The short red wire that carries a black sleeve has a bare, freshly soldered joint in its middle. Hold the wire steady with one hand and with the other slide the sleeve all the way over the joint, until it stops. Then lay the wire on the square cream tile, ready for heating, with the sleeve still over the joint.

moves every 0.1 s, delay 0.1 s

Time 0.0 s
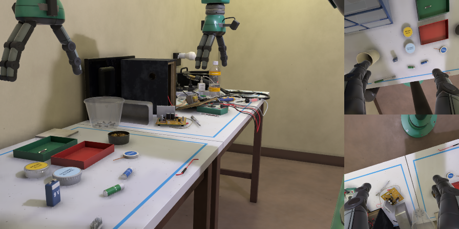C513 R534516516500600500440500420126t500425646i512574647m488574647e572415477 L439514412500600500560500580126t500575645i512426647m488426647e490424381

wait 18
R499500500 L501501500t500499500i500501500m500501500
R496502499499501502500t500506500i500494500m500494500 L506503502500503500500t500494500i500506500m500506500
R492504497497503504500t500512500i500489500m500489500 L512507505500507500500t500488500i500512500m500512500
R488506495496505505500i500489500m500489500 L520512508500512500500t500488500i500512500m500512500
R484508493495506507500t500510499i500490499m500490499 L526515510500515500500t500490500i500511500m500511500
R482509492494506508500t500507500i500489500m500489500 L528516511500516500500t500493500i500511500m500511500
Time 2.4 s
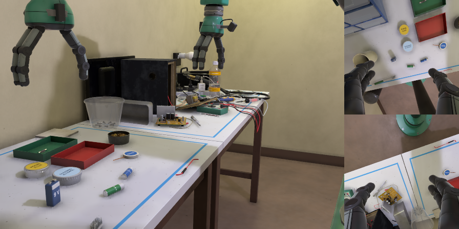C513 R529518514494600496436493424109t500436646i512563647m488563647e573417480 L445518415500600500570500571108t500563646i512438647m488438647e495423384

R482509492494506508500t500506500i500489500m500489500 L528516511500516500500t500495500i500511500m500511500
R482509493494507509500t500505500i500488500m500488500 L528515511500516500500t500495500i500511500m500511500
R482508493494507509500t500506500i500489499m500489499 L528516511500517499500t500494499i500511498m500511498
R482508493494506509500t500507500i500489495m500489495 L528516511500517499500t500493500i500511494m500511494
R482509493494506508500t500508499i500488489m500488489 L528516511500516500500t500492499i500512489m500512489
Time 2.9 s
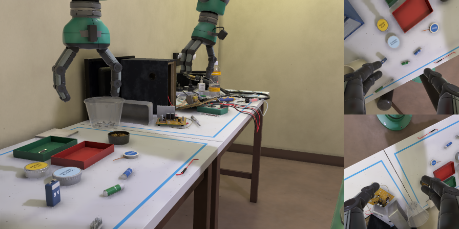C513 R519523510478596486430474434084t500445646i512546646m488546646e576422486 L460527421500600500589500546083t500554646i512454646m488454646e504424388

R482509493495507508500t500509499i500487485m500487485 L528516511500516500500t500491499i500513486m500513486
R482508493495507509500t500509496i500489488m500489488 L528516511500516500500t500491496i500511489m500511489
R483508493494506509500t500509492i500489493m500489493 L528516511500516499500t500491493i500511494m500511494
R482508493494506509500t500509489i500490498m500490498 L528516511500516499500t500491489i500510498m500510498
R482508493495507509500t500512487i500488499m500488499 L528515511501516500500t500488487i500511499m500511499
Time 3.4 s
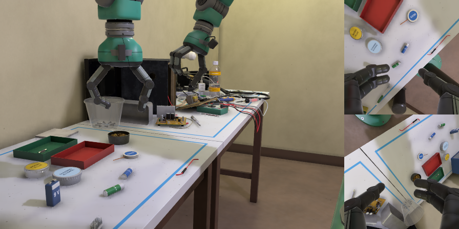C513 R508528506461590479428457446052t500459640i512528631m488528631e578428492 L476537427500600499599500517052t500541641i512472631m488472631e512427394

R482508492495507509500t500511491i500495500m500495500 L528515510501516500500t500489490i500506499m500506499
R482508492494507509500t500509495i500495500m500495500 L527516510500516500500t500491495i500505500m500505500
R483509492494506508500t500506498i500496500m500496500 L528517511500516500500t500494499
R482509493495506508500t500505500 L529518512500516499500t500495500i500502500m500502500
R482509493494507509500t500508500i500498500m500498500 L529520512500516499500t500492500
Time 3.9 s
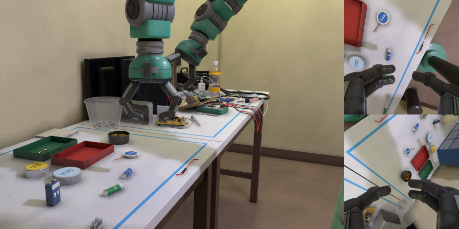C513 R498532502446581476430441461028t500473629i512518631m488518631e580437497 L492546433500600500599500486029t500527630i512481631m488481631e520430400

R482509492494507509500 L529527512500513500500t500494500
R483509493495507509500t500505500 L529532511500510500500t500495500
R485508493495505507500t500499500 L523531510501506500500t500498499i500503499m500503499
R488507494496504506500t500502499i500497499m500497499 L516527507501503500500t500499500i500501500m500501500
R491505495497504505500t500501500i500499500m500499500 L511520505t500498499i500502499m500502499
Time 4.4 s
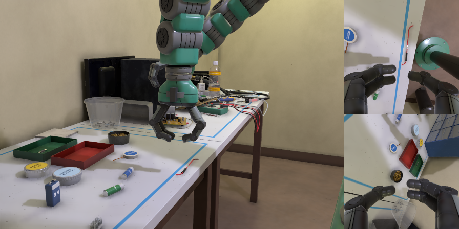C513 R488536498432569475435428475021t500479629i512517630m488517630e583449502 L506561439500600499594500467020t500520629i512483630m488483630e526440410

R494503497498503503500t500504499i500498499m500498499 L507513503t500499500i500499500m500499500
R497502499t500502501i500501501m500501501 L504507501
hold
R500500500
Ri500501500m500501500
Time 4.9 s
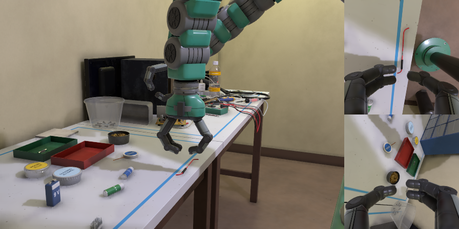C513 R486538497429566476437425479017t500482630i512516631m488516631e583452502 L509566440500600500594500467020t500519629i512482630m488482630e526442412

L500501500
L499507500
L499514499500499499500
L499519499
L499521499
L500519499
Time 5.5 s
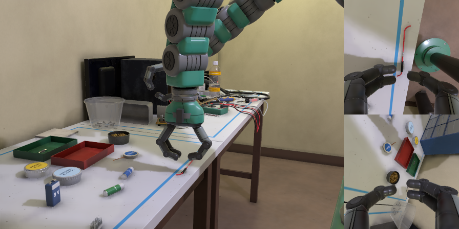C513 R486538497429566476437425479018t500482630i512517631m488517631e584452502 L508572440501600500595499468020t500519629i512482630m488482630e523448415

L500514500
L500509500
L500505500
L500502500
hold
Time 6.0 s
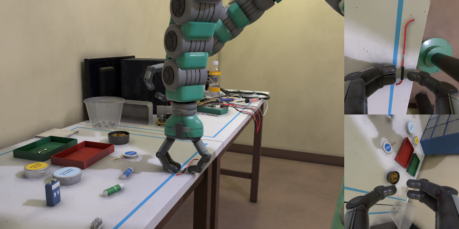C513 R486538497429566476437425479018t500482630i512517631m488517631e584452502 L508578440501600500595500468019t500519629i512482630m488482630e522451416

Lt500501501
Li500499501m500499501
Lt500498501i500502501m500502501
Lt500495501i500504501m500504501
Lt500495500i500505500
L500502500t500496500i500505500m500505500
Lt500497500i500505500m500505500
Lt500497500i500505500m500505500
